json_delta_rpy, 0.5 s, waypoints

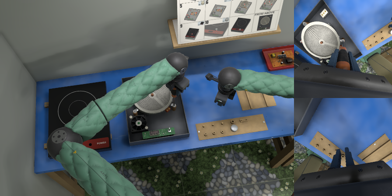R 656 -121 118, 0 0 -100, 74 -67 0, 14. L 730 77 199, -1 0 -100, -85 -52 1, 29. Base. Camera 105 317 1415, 46 -8 -89, -26 -96 -5

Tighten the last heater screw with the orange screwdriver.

{"right": {"position": {"x": -0.1, "y": 0.1, "z": 0.1}, "rotation": {"roll": -0.3, "pitch": -0.1, "yaw": 0.2}}, "left": {"position": {"x": -0.3, "y": -1.0, "z": -2.9}, "rotation": {"roll": 0.0, "pitch": -0.4, "yaw": -64.4}, "grip": 0.00}}
